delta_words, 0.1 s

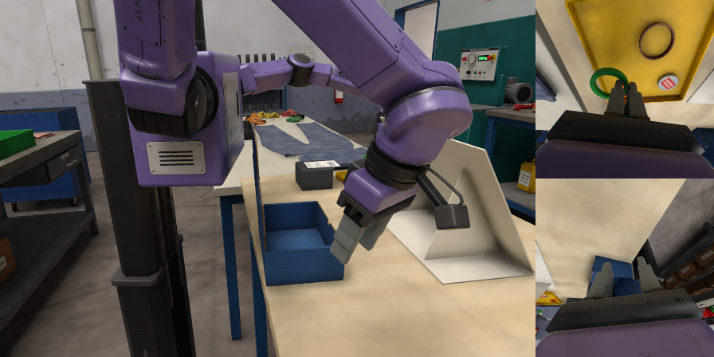R 111 239 422, -24 93 30, -78 0 -62, 44. L 377 322 1196, -22 98 1, -3 0 -100, 11. Base. Camera 413, -1 31 95, 100 4 0

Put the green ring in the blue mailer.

R right 0 tipaway 0 L left 53 up 27 near 55 ccw 1 close 2 B500500500
